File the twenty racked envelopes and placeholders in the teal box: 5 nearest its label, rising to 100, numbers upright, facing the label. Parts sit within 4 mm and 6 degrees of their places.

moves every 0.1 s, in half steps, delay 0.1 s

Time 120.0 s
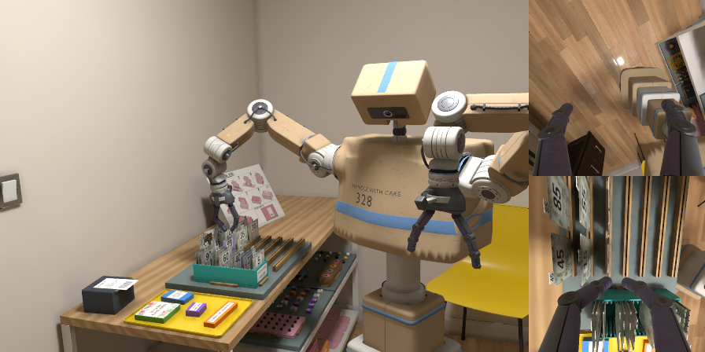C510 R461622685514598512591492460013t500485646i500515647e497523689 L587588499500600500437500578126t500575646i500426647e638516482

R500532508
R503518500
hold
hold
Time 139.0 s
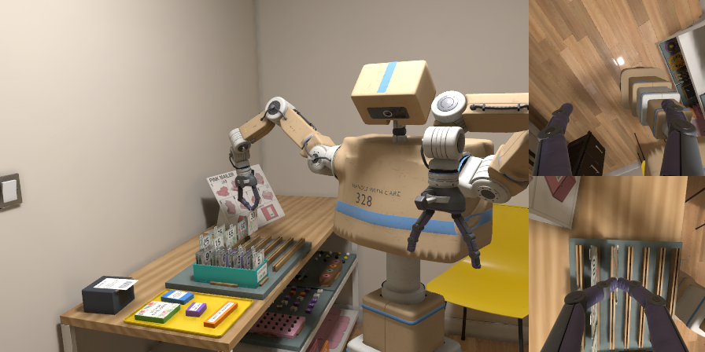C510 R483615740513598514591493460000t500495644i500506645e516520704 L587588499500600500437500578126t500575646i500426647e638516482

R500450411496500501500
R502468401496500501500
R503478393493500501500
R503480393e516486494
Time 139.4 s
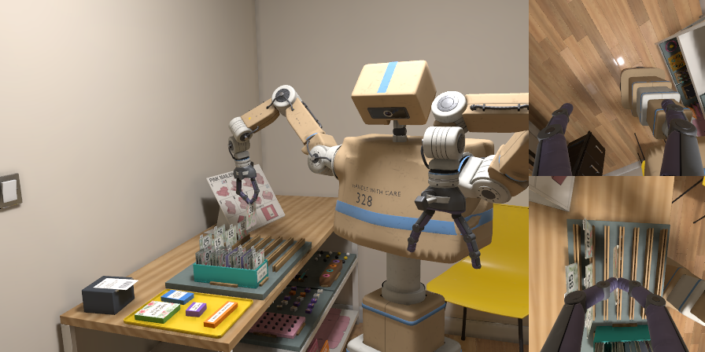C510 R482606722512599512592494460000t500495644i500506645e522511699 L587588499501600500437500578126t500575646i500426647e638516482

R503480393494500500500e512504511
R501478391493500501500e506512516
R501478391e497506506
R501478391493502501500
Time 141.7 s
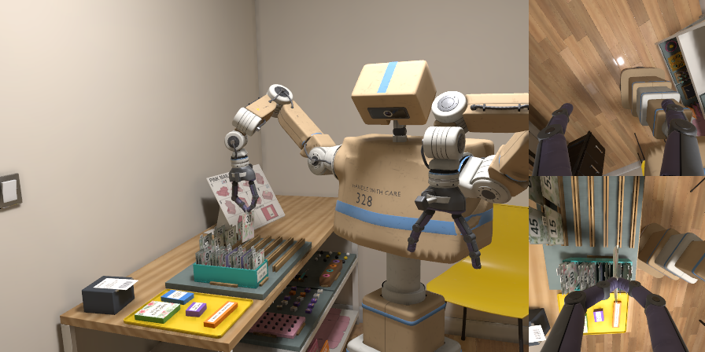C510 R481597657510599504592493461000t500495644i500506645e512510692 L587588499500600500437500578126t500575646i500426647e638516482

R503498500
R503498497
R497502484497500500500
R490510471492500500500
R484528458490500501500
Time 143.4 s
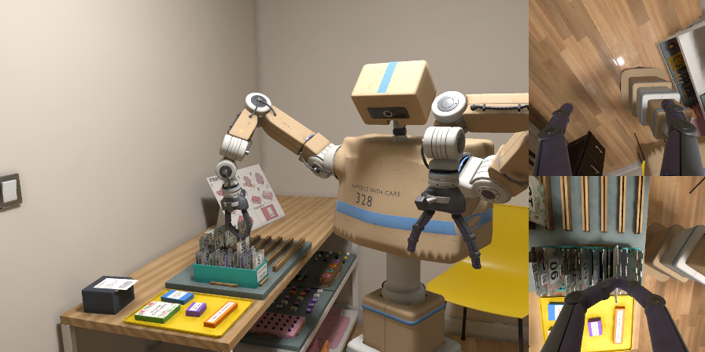C510 R475618643515598512591491460000t500495644i500506645e493516674 L587588499500600500437500578126t500575646i500426647e638516482

R502544496e472538487
R503536503
R501522501
R501510501
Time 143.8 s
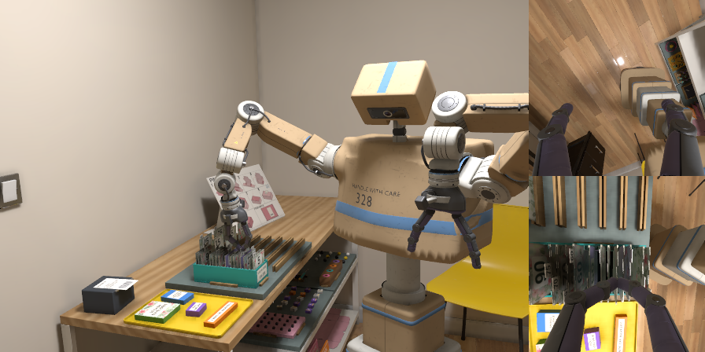C510 R475627642516598514591491459000t500495644i500506645e487522669 L587588499500600500437500578126t500575646i500426647e638516482

hold
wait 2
Rt500511495i500481490
R503494500t500499500i500499500
R503486500t500498500i500502500
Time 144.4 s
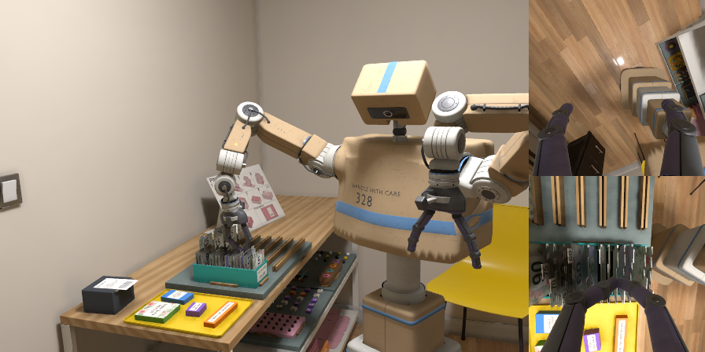C510 R475628642515598514591491459000t500495644i500506645e487523669 L587588499500600500437500578126t500575646i500426647e638516482

R501476504t500496500i500504500
R495460518t500494500i500507500
R485450537t500493500i500507500
R474462564t500495501
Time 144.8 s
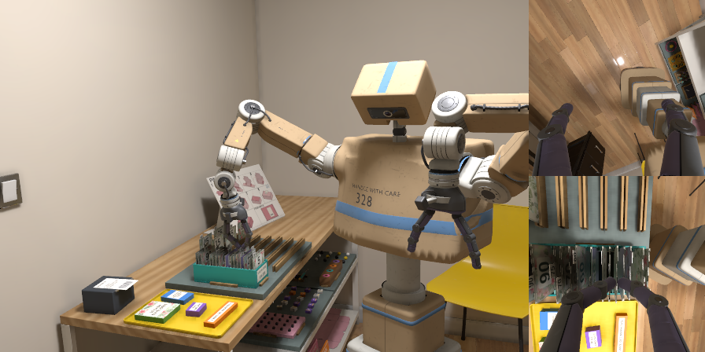C510 R474623644515598514591492459004t500490645i500510646e489521671 L587588499500600500437500578126t500575646i500426647e638516482

R464484586
R458496600i500501501
R458500600501498501500
R458500603
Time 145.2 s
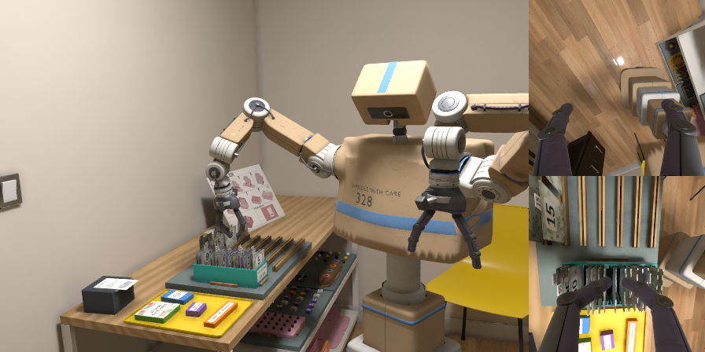C510 R467619659516598513591491459014t500485646i500515646e493520680 L587588499500600500437500578126t500575646i500426647e638516482

R458498603503500503500
R459498601503500503500
R458500600
R460508598
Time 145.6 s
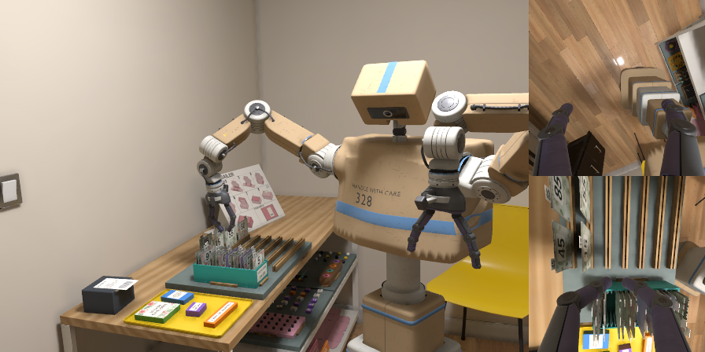C510 R459619680515598513591491459014t500485646i500515647e495523686 L587588499500600500437500578126t500575646i500426647e638516482

R463520590503500503500
R477534558
R492542526
R500532506
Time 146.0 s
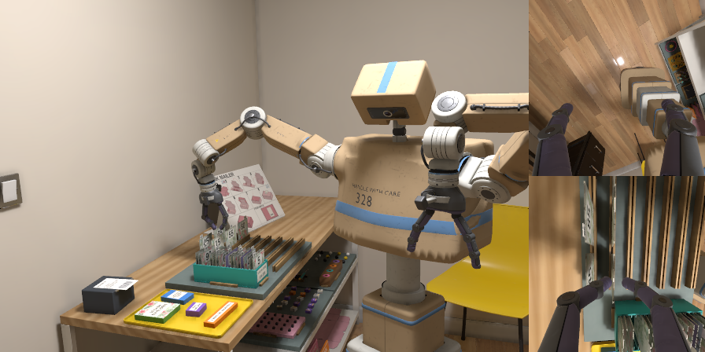C510 R451624697515598513591492459014t500485646i500515647e492528686 L587588499500600500437500578126t500575646i500426647e638516482

R501518501
hold
R503500500
hold
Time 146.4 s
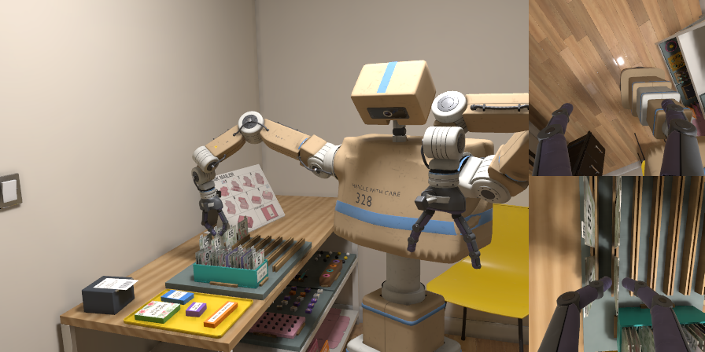C510 R451629698514598514591492459014t500485646i500515647e490532687 L587588499500600500437500578126t500575646i500426647e638516482

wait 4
R504494499
hold
hold
hold
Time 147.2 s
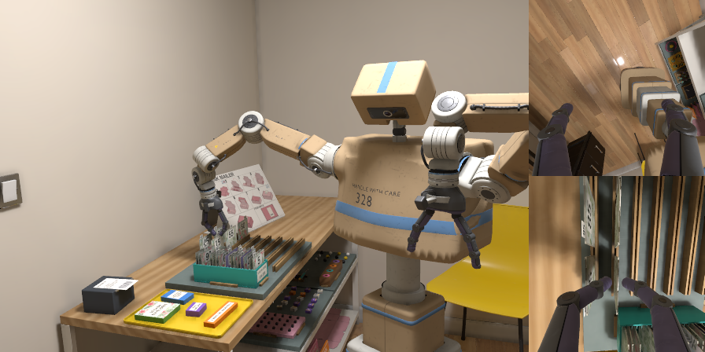C510 R451629698514598514591493459014t500485646i500515647e490531687 L587588499500600500437500578126t500575646i500426647e638516482

Rt500504500i500494500
hold
Rt500504500i500494499
Rt500504500i500494499
Rt500504500i500494500
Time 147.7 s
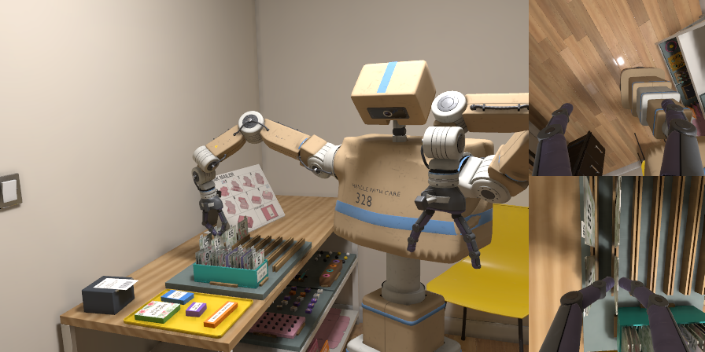C510 R451629698514598514591493459004t500489646i500509647e490531687 L587588499500600500437500578126t500575646i500426647e638516482

Rt500504500
R503496500499498501500t500501500i500499500
Rt500509495i500486492
R503488500t500518490i500473483
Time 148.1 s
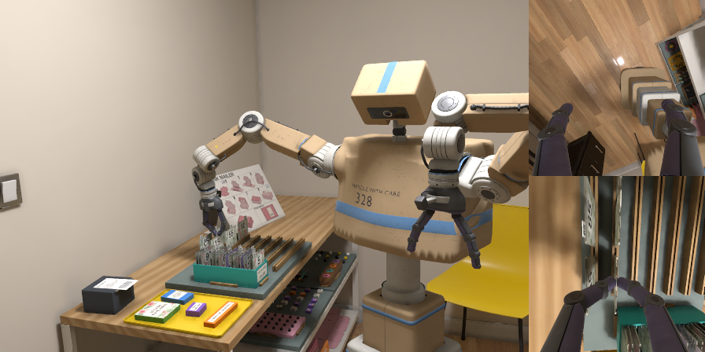C510 R451629698513598513591493460000t500491646i500506647e491531687 L587588499500600500437500578126t500575646i500426647e638516482

R503474500t500524485i500465474
R504452499i500466476
R506428497
R513414488
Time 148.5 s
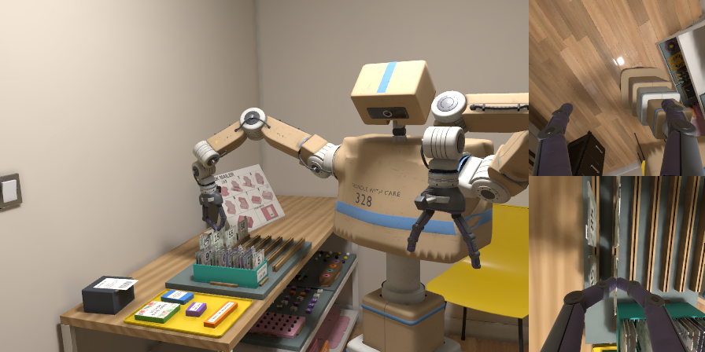C510 R451622698513598513592493460000t500494644i500505646e492529687 L587588499501600500437500578126t500575646i500426647e638516482

R530412473497500500500
R548422457494500500500
R564436445493500501500
R573450437494500503500
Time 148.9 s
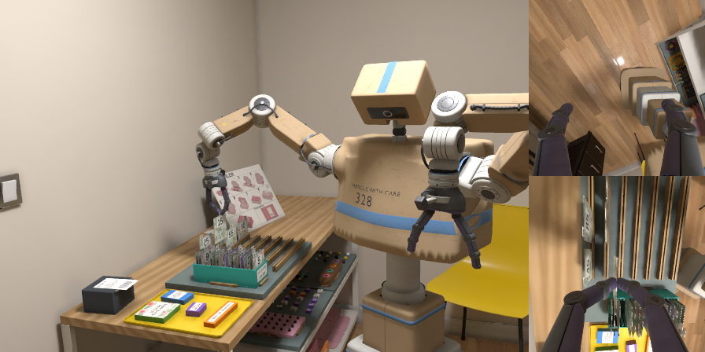C510 R457606691512599511592493461000t500494644i500505646e500518688 L587588499501600500437500578126t500575646i500426647e638516482

R573460434494502500500
R574466430494502500500
R577474427494500500500
R579484429493500501500
